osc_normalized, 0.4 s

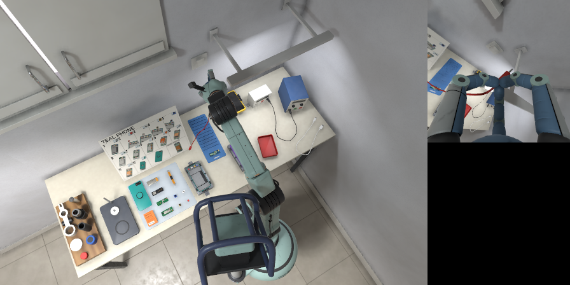R 503 -109 639, 74 -37 -56, -14 -90 41, 4, tips 0 -8 133, 9 5 130, -10 7 132. Base. Camera -11 288 1596, 29 -24 -92, -61 -79 1

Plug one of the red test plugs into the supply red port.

[0.000, 0.000, 0.000, 0.000, 0.000, 0.000, 1.00, 0.000, 0.000, 0.000, 0.000, 0.000, 0.000, 0.000, 0.000, 0.000, -0.008, -0.041, 0.000]
